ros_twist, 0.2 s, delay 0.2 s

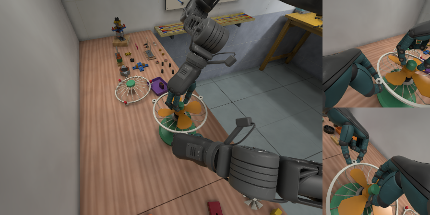R 395 -1 175, 0 0 -100, 95 32 0, 30, tips 15 24 124, 24 68 125, 6 69 125, -10 42 58. L 425 101 146, -28 -58 -77, -90 44 0, 5, tips 15 -32 124, 16 -59 126, 7 -45 63, -10 -43 57. Base. Camera 568 296 560, -21 -61 -76, -94 34 -1

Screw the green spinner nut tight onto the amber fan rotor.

right_twist: {linear: {x: -0.001, y: -0.002, z: -0.002}, angular: {x: -0.01, y: 0.00, z: 1.87}}
right_gripper: {position: 0.031}
right_thumb: {thumb_x: 0.000, thumb_y: 0.000, thumb_z: 0.000}
right_index: {index_x: 0.000, index_y: 0.000, index_z: 0.000}
right_middle: {middle_x: 0.005, middle_y: -0.001, middle_z: 0.000}
right_ring: {ring_x: 0.000, ring_y: 0.001, ring_z: 0.007}
left_twist: {linear: {x: 0.000, y: 0.000, z: 0.000}, angular: {x: 0.00, y: 0.00, z: 0.00}}
left_gripper: {position: 0.000}
left_thumb: {thumb_x: 0.000, thumb_y: 0.000, thumb_z: 0.000}
left_index: {index_x: 0.000, index_y: 0.000, index_z: 0.000}
left_middle: {middle_x: 0.000, middle_y: 0.000, middle_z: 0.000}
left_ring: {ring_x: 0.000, ring_y: 0.000, ring_z: 0.000}
cmd_vel: {linear: {x: 0.000, y: 0.000}, angular: {z: 0.00}}
